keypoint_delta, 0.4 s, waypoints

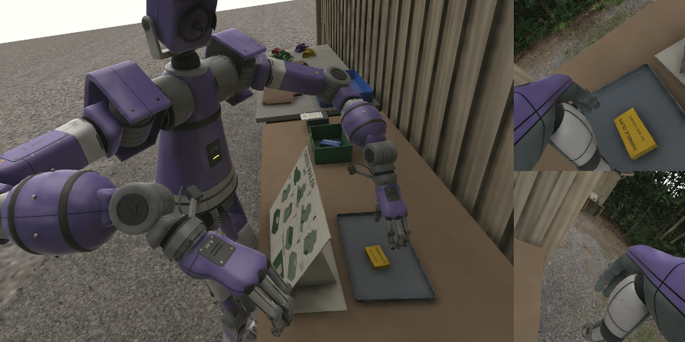R -40 398 267, 27 95 -15, 84 -31 -45, 46, tips 15 17 124, 21 78 126, 4 78 125, -13 78 121. L 283 659 653, 1 100 0, -9 0 100, 95, tips 15 8 124, 21 -102 125, 4 -102 125, -12 -102 122. Base. Camera 1532, -7 53 84, 99 13 0

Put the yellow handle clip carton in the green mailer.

R500500500496501502504499498t500500500i500500500m500500500r500500501 L468547478502500496499500504t500499501i500500500m500501500r500500500 B500500500
